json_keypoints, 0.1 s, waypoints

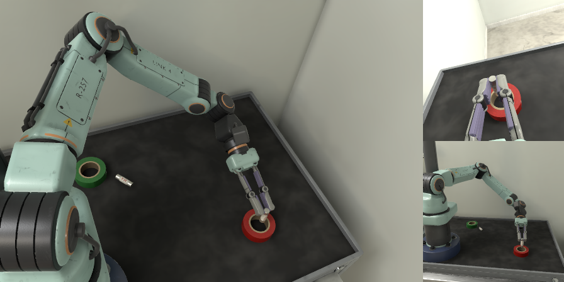R 347 34 67, 5 -94 -34, -100 -5 0, 9. Camera 56 -210 660, 34 53 -77, 90 -41 12
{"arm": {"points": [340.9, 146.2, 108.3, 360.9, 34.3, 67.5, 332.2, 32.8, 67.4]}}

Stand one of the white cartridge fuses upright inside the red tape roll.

{"arm": {"points": [340.2, 145.9, 108.5, 359.5, 34.0, 67.5, 332.7, 32.7, 67.2]}}
